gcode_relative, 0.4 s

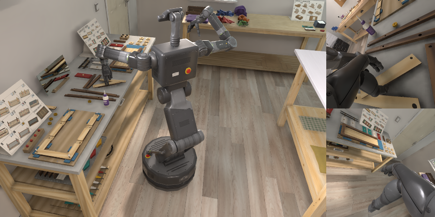R 330 -397 362, 0 0 -100, 95 30 0, 96, tips 15 -12 123, 21 106 124, 4 106 125, -13 107 122, -28 104 102. L 449 373 38, 2 -4 -100, 98 -21 3, 46, tips 15 -16 124, 24 -77 125, 6 -77 125, -10 -40 66, -21 -39 60. Base. Camera -1295 810 1119, 68 -39 -62, -48 -87 1

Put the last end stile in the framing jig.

T1 G91 G1 X0.1 Y0.0 Z0.0
T2 G91 G1 X-0.2 Y-0.8 Z-15.6 A0.0 B0.0 C0.0 S46.6
